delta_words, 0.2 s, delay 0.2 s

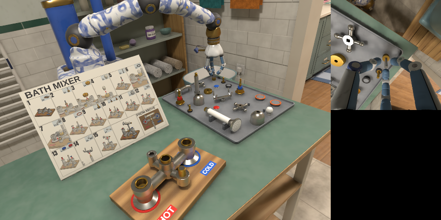R 200 445 1056, 1 100 0, 82 -1 57, 25, tips 0 -21 146, 18 10 146, -18 10 146. Base. Camera 498, -7 52 85, 99 13 0

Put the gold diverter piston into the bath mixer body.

R down 1 tipaway 0 close 8t500505500i497498500m504498500
